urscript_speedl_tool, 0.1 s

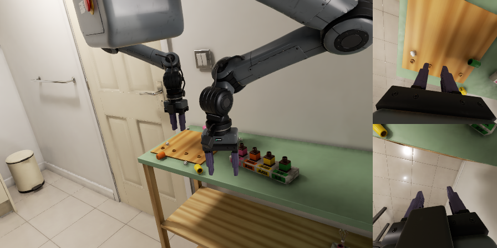R 48 415 678, 0 100 0, 97 0 -26, 60. L -96 433 1101, -3 100 -5, 86 0 -51, 32. Base. Camera 538, -5 36 93, 99 14 0

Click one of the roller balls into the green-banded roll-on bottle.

speedl(in_tool([0.000, 0.000, 0.000, 0.00, 0.00, 0.00]), a=5) # right
rq_move(92) # right
speedl(in_tool([0.033, -0.142, 0.051, -0.14, -0.07, -0.70]), a=5) # left
rq_move(168) # left
set_base([0.000, 0.000, 0.00])
